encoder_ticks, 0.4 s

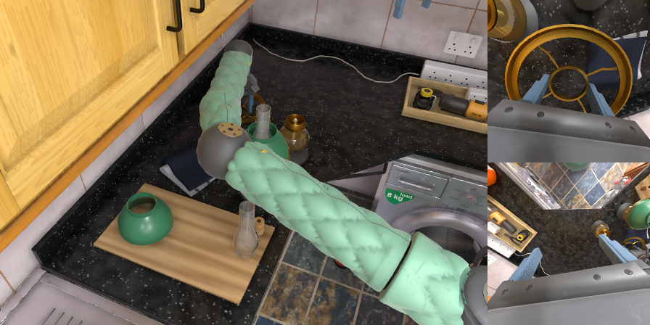R joints 140 48 -114 102 -56 98 -131, 689 -277 552, 0 0 -100, 0 100 0, 110. L joints 98 20 -104 65 -79 83 -151, 989 83 180, 0 0 -100, 24 97 0, 71. Torso joints 717. Base. Camera 53 752 1027, 58 -43 -69, -59 -81 1
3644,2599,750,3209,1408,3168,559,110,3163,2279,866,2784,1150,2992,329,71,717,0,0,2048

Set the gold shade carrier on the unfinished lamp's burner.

3643,2598,750,3208,1408,3168,559,110,3181,2255,881,2879,1147,2993,441,65,717,0,0,2048
